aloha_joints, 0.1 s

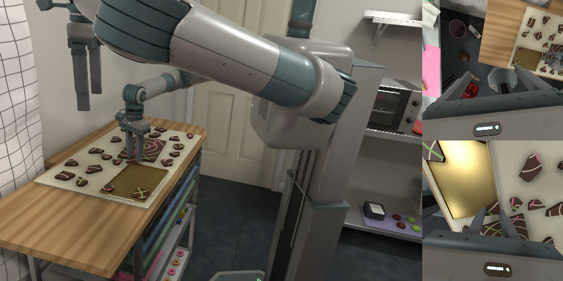R joints 56 52 -73 114 67 -89 11, 518 -287 53, 0 0 -100, 75 -67 0, 41. L joints 109 28 -88 97 108 -98 71, 586 105 413, 0 0 -100, 0 -100 0, 128. Torso joints 802. Base. Camera 421 842 634, -17 -90 -40, -99 14 10
[1.901, 0.481, -1.541, 1.696, 1.884, -1.713, 1.242, 1.00, 0.974, 0.909, -1.267, 1.989, 1.167, -1.551, 0.187, 0.32, 0.802, 0.000, 0.000, 0.000]

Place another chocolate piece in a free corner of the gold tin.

[1.901, 0.482, -1.541, 1.696, 1.884, -1.712, 1.242, 1.00, 0.975, 0.906, -1.268, 1.992, 1.169, -1.547, 0.165, 0.29, 0.802, 0.000, 0.000, 0.000]
